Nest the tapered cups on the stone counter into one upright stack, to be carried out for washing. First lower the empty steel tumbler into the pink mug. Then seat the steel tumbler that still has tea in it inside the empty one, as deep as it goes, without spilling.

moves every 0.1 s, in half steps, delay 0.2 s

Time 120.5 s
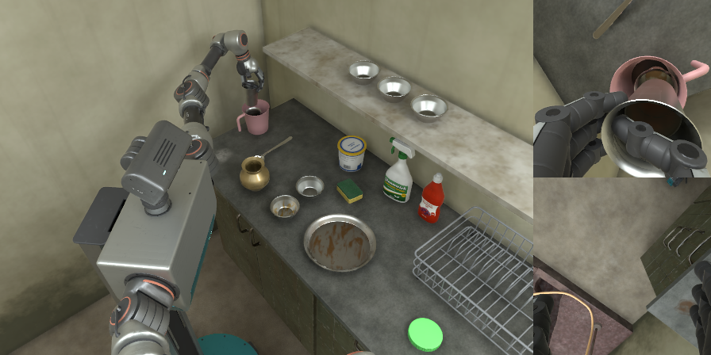C545 R521742319500600500515500599126t500425645i523574647m500574647r477574647e445696289 L466774664524597501403524495000t500500638i523496642m500488647r477494642e413732591

hold
hold
L500504500
L500512497e496516496
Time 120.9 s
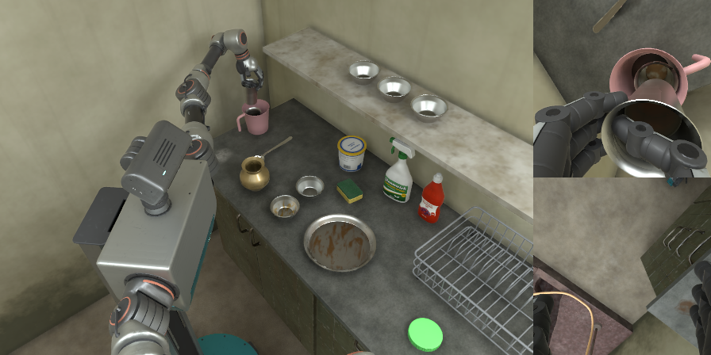C545 R521742319500600500515500599126t500425645i523574647m500574647r477574647e445696289 L465774665524597501403524495000t500500638i523496642m500488647r477494642e414731591

L499524496501498499500
L499536496501500496500
L497550494501500496500
L497560494503500494500
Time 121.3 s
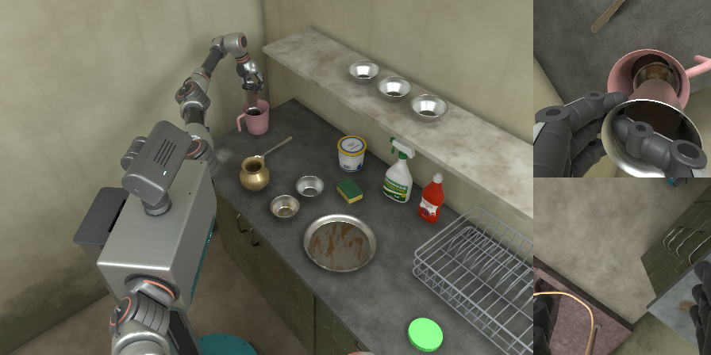C545 R521742319500600500515500599126t500425645i523574647m500574647r477574647e445696289 L465779664526597502404526495000t500500638i523496642m500488647r477494642e412736590

L499560496
L499556499
L500548500501500499500
L500538500
